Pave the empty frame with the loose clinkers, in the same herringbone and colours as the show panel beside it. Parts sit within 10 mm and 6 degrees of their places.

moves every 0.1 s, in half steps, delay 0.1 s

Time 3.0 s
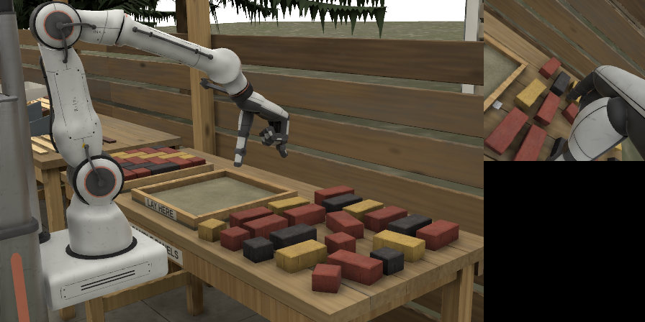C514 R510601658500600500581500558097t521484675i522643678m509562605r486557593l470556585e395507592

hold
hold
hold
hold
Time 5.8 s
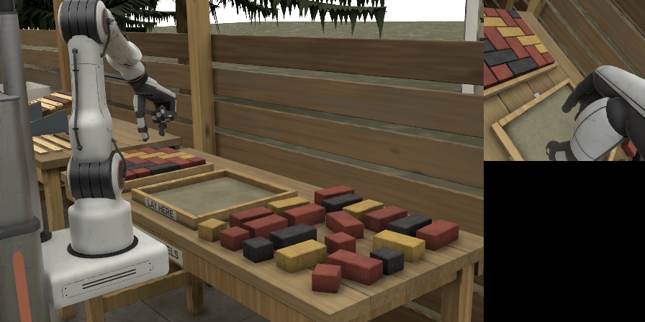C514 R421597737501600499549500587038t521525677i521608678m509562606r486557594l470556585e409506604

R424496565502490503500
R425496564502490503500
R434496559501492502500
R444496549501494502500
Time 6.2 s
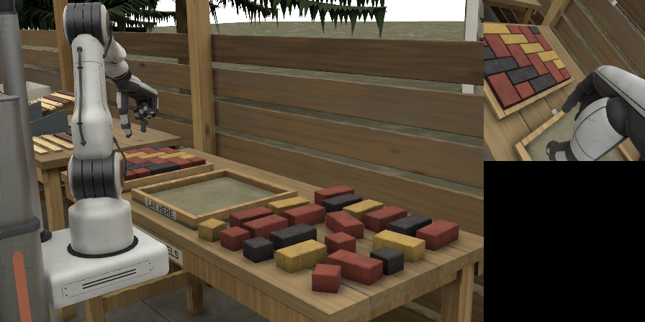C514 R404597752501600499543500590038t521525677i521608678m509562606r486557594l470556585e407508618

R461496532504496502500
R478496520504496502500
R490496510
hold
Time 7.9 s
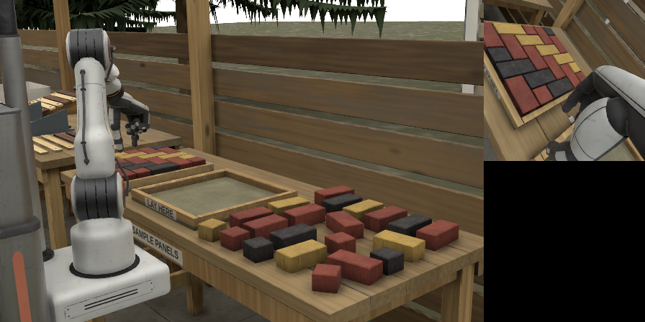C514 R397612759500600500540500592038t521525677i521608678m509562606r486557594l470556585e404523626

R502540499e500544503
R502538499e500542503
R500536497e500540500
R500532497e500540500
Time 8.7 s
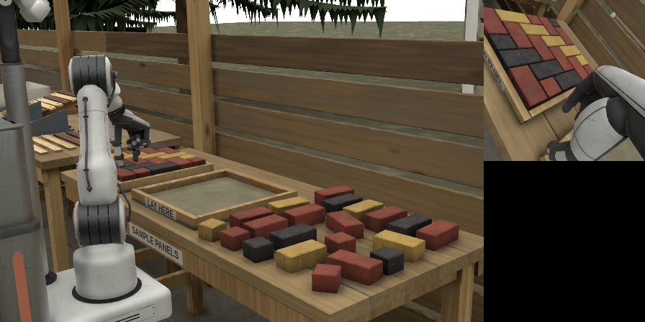C514 R396625759500600500540500592038t521525677i521608678m509562606r486557594l470556585e404539626

hold
hold
R516500484500504500500
R536502468500508500500
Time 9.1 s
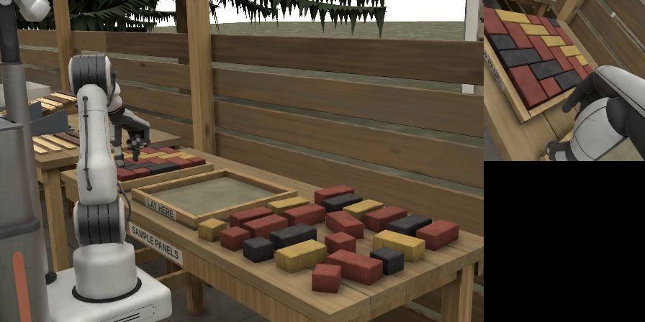C514 R397625758500600500540500592038t521525677i521608678m509562606r486557594l470556585e404539626

R558500450501514502500
R572500435500520500500
R582502426500524500500
R582502426499524498500
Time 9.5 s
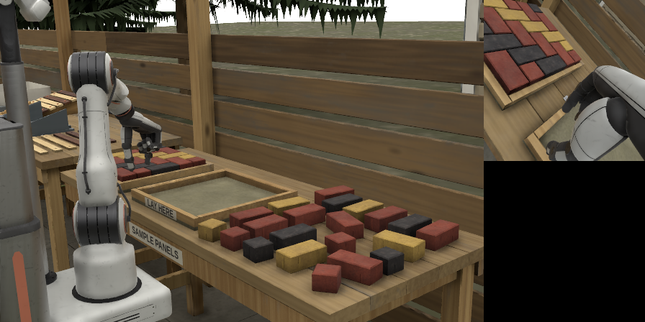C514 R410626747500600501551500586038t521525677i521608678m509562606r486557594l470556585e407536617

R584502424499524498500
R586502423499526498500
R587504422497528500500
R586502423497528500500
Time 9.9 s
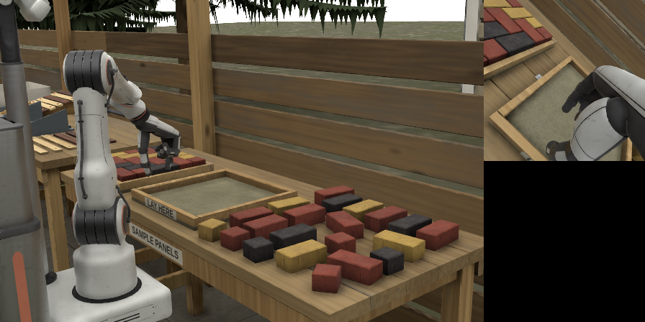C514 R428626730499600501566500575038t521525677i521608678m509562606r486557594l470556585e408535603

R586502423498528497500
R586502423498528497500
R584504424496530498500
R587502422497532500500
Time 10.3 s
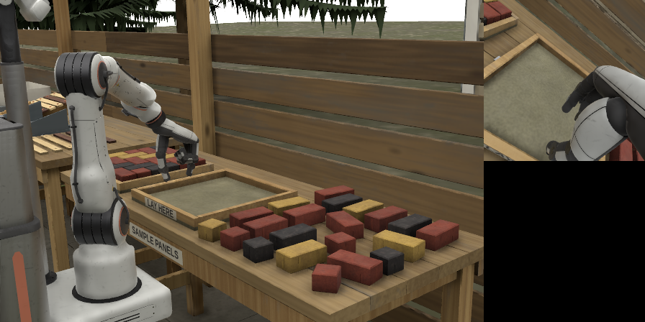C514 R446627714499600501580500560038t521525677i521608678m509562606r486557594l470556585e407535592

R584502424499530498500
R587502422498530497500
R587502425498530497500
R586502423496532498500
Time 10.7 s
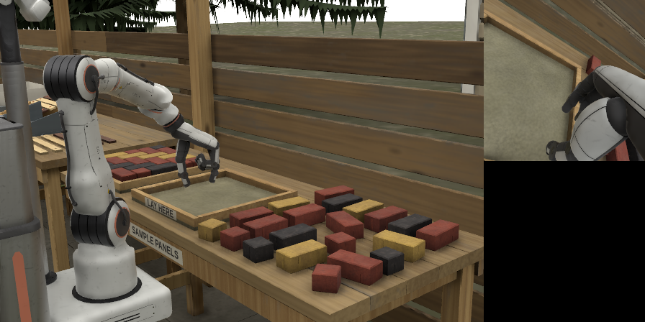C514 R464628698499600501591500540038t521525677i521608678m509562606r486557594l470556585e404536585

R584502424496532498500
R585504426498532497500
R587502425498532497500
R587502422498534497500
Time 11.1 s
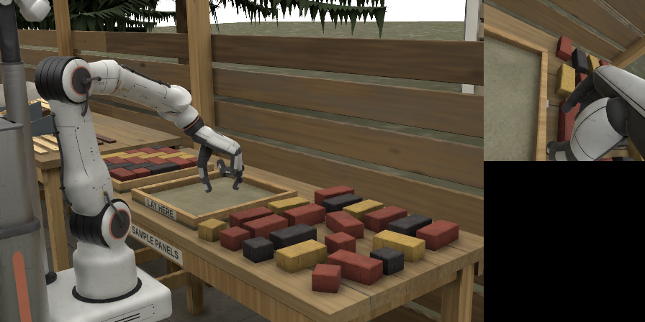C514 R482629681499600501598501518038t521525677i521608678m509562606r486557594l470556585e400536584

R586502423499534498500
R586502423499532498500
R585502426496530498500
R587502425496532498500
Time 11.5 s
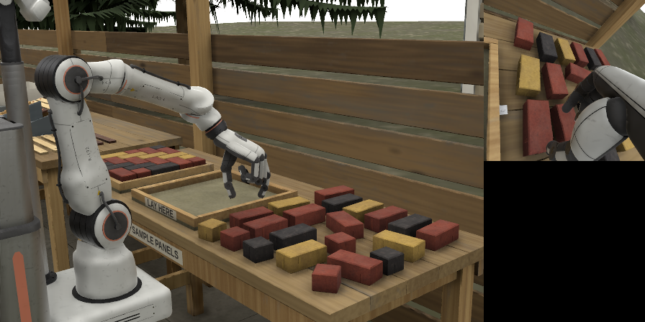C514 R500629665498600502600502494038t521525677i521608678m509562606r486557594l470556585e398536588

R587502425498532497500
R587502422498532497500
R586502423498532497500
R585502426498532497500
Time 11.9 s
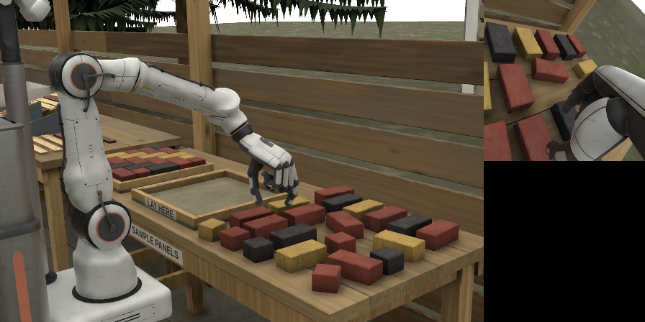C514 R518630648498600502596502471038t521525677i521608678m509562606r486557594l470556585e403535595

R585502426496530498500
R587502425496530498500
R588502424498530497500
R587502425498528497500
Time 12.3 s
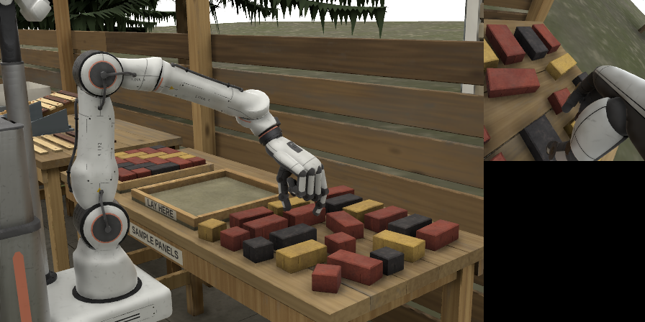C514 R537631632499600501587502451038t521525677i521608678m509562606r486557594l470556585e414535602

R585502426498528497500
R585502426498528497500
R587502425498526497500
R585502426496524498500
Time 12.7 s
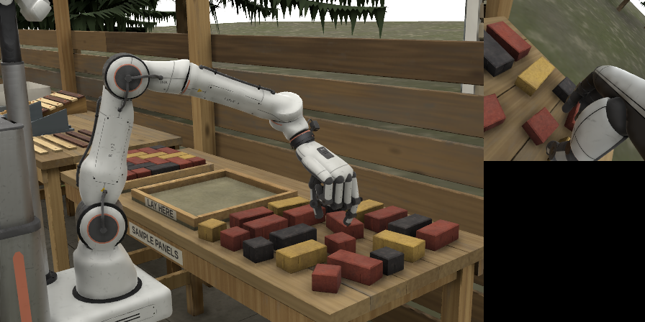C514 R555632615499600501575502434038t521525677i521608678m509562606r486557594l470556585e429537605

R587504425497526500500
R583506427499524498500
R575512433498520497500
R562518445498516497500
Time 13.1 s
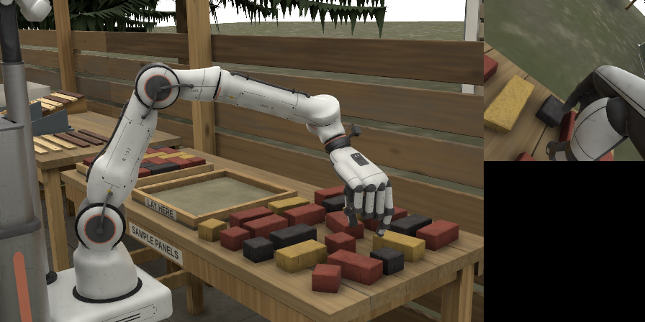C514 R573633599499600501562502422038t521525677i521608678m509562606r486557594l470556585e447544605

R546518461498510497500
R527512476
R510504490499502498500
hold
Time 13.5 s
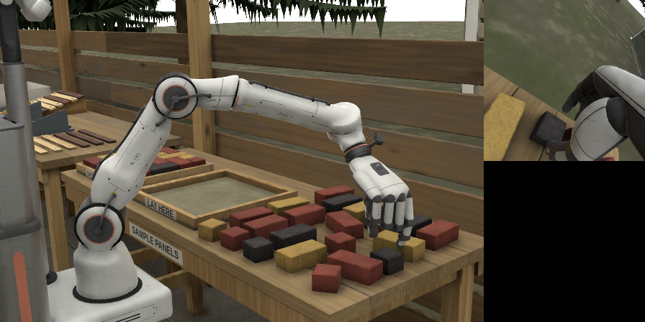C514 R581637591499600500557501418038t521525677i521608678m509562606r486557594l470556585e457550604

hold
hold
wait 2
R497496500
hold
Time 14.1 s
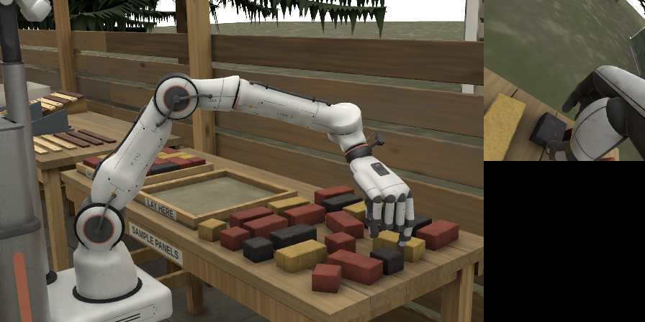C514 R581637592499600500557501418038t521525677i521608678m509562606r486557594l470556585e458550604

hold
hold
R497506495500498497500
R495516493
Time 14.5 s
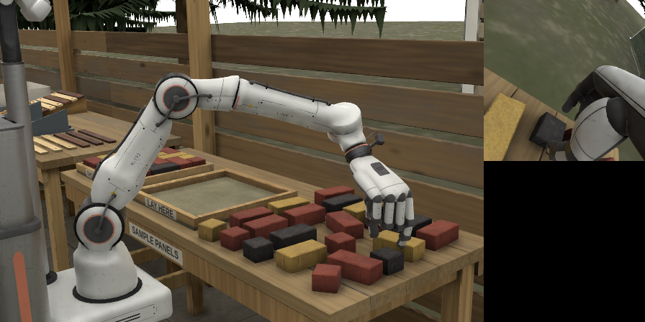C514 R581637591500600500557500418038t521525677i521608678m509562606r486557594l470556585e458550604

R497520495
R498520497
R499526498
R497532500
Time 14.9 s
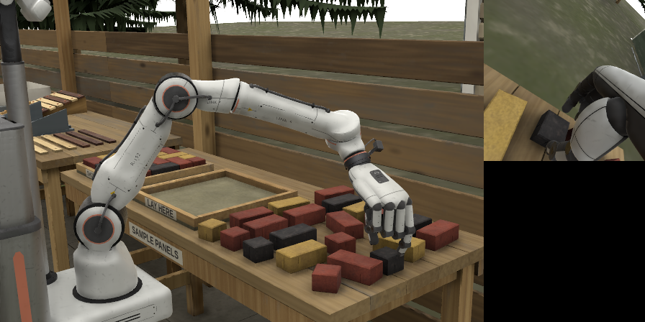C514 R581642591500600500557500418038t521525677i521608678m509562606r486557594l470556585e458550604

R497526500
R497514500
R497504500
hold
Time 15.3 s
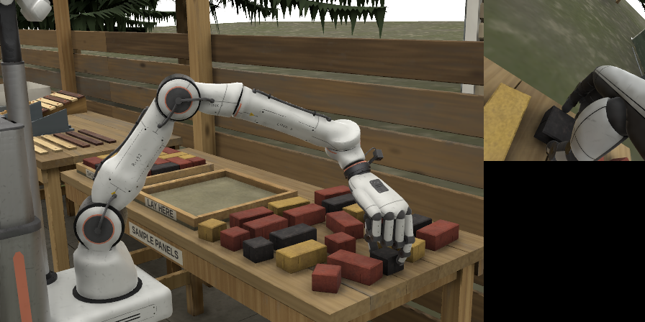C514 R581647591500600500557500418038t521525677i521608678m509562606r486557594l470556585e459551604

hold
Rt500504500i500498500
Rt500509500i500492500
Rt500513500i500488500
Rt500499500i500488500
R499500498t501513497i502488497m500500498r500501498l500500499
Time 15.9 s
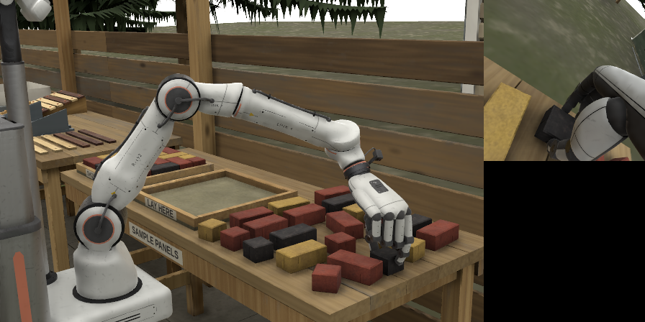C514 R581647591500600500557500418033t521529677i521604678m509562606r486557594l470556585e459551604

Rt502527493i504475493m500499495r500500496l500500496
R498500501t503542488i505467489r500500496l501500496
Rt503540489m500500495r500500496l501501496
Ri504465489m500500495r500500496l501501496
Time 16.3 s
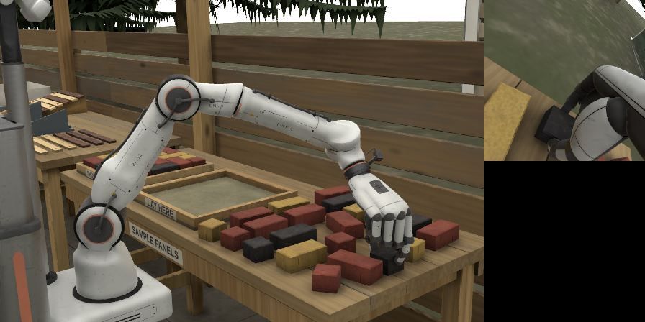C514 R581647591500600500557500418031t521529676i522602678m509561601r486557591l470556581e459551604

Rt504539489r500500496
Rm500500496r500501496l500501497
R497494500m500500496r500501496l500501497
R497482500
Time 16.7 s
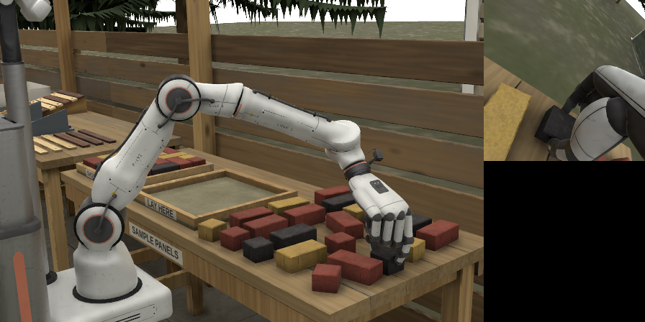C514 R581647591500600500557500418031t521529676i521602678m509561596r486557586l470557577e459551604

R497460500m500500496r500501496l500501497
R498430501500498500500
R493408507500496500500m500501497r499501497l500501498
R478418535500492500500
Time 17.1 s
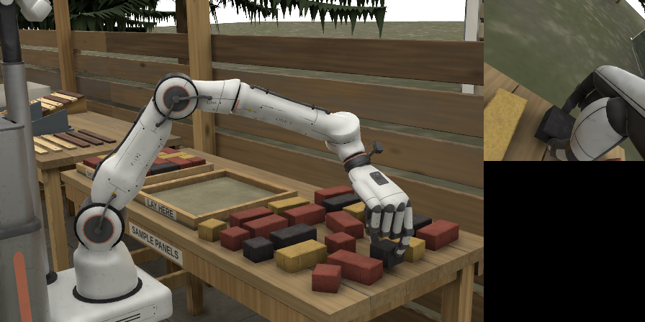C514 R581640591500600500558500418031t521529676i521602678m509561591r486558582l469559574e457549604

R461438566500486500500m500502498r499502499l500501499
R450468589498482501500
R448486593498482501500
R445496597500480500500m500501500r500502499
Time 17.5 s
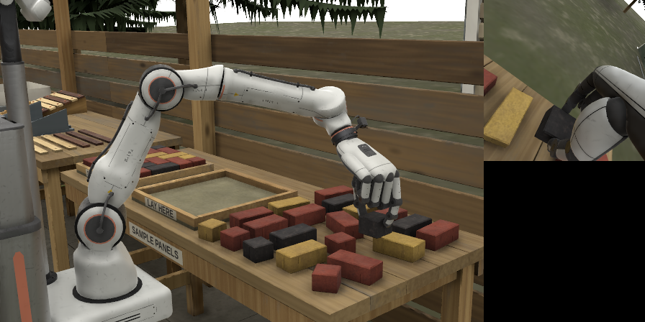C514 R574627603501600500565500424032t521529676i521602678m509563589r485560580l469560573e448544606

R446498594501478502500
R445498597501478502500
R447498595503480500500
R445500597503478500500
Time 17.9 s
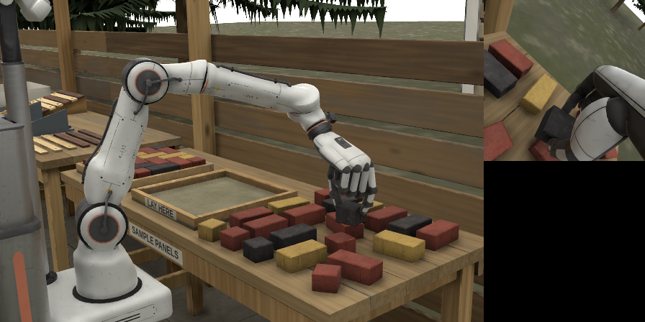C514 R563627624501600499576499435032t521529676i521602678m509564589r486561579l469560572e438540609

R446500594501476502500
R446498594501476502500
R445498597502476503500
R447498595504476502500
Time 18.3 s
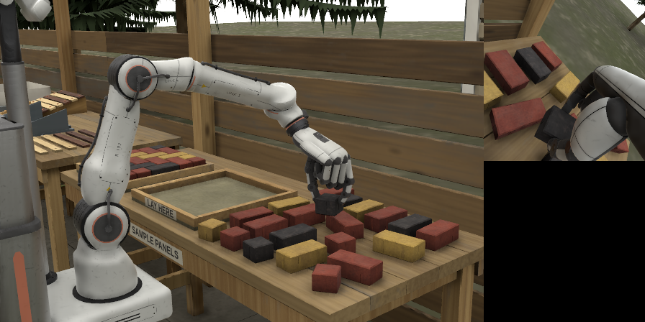C514 R552627645501600499586499449032t521529676i521602678m509564589r486561579l469560572e431538611

R447500595503476500500
R448498593501476502500
R448498593501476502500
R447498595503474500500
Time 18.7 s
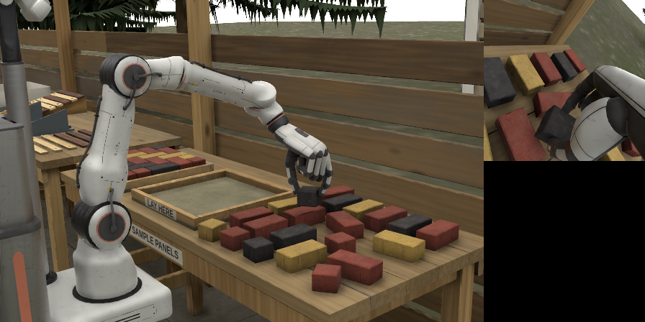C514 R541628666501600499594499465032t521529676i521602678m509564589r486561579l469560572e427538613

R449498594503474500500
R449498594503474500500
R449498594502476503500
R447498595502476503500
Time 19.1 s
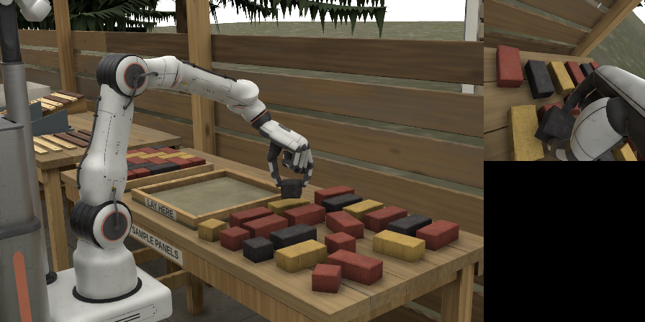C514 R530628687501600499599499483032t521529676i521602678m509564589r486561579l469560572e425538616

R447498595503474500500
R448498593503474500500
R448498593503476500500
R449500594503476500500
